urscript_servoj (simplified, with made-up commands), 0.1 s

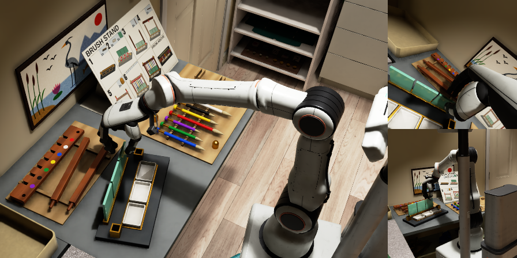R joints 13 0 112 11 38 -40, 621 -57 1032, 2 3 -100, 100 7 2, 26, tips 21 42 177, 32 90 178, 8 90 178, -14 59 84, -31 57 76. Torso joints 461. Base. Camera 221 838 2159, 13 -67 -73, -96 -26 7
servoj([0.2194, -0.0035, 1.9537, 0.1911, 0.6691, -0.6927])
rq_move(205)
set_thumb([0.021, 0.042, 0.177])
set_index([0.032, 0.090, 0.178])
set_middle([0.008, 0.090, 0.178])
set_ring([-0.014, 0.059, 0.084])
set_little([-0.031, 0.057, 0.076])
set_torso([0.461])
set_base([0.000, 0.000, 0.0000])

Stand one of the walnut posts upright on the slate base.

servoj([0.1497, 0.0363, 1.8659, 0.0281, 0.6882, -0.5236])
rq_move(195)
set_thumb([0.022, 0.040, 0.177])
set_index([0.033, 0.093, 0.178])
set_middle([0.009, 0.093, 0.178])
set_ring([-0.014, 0.058, 0.090])
set_little([-0.030, 0.056, 0.081])
set_base([0.000, 0.000, 0.0001])
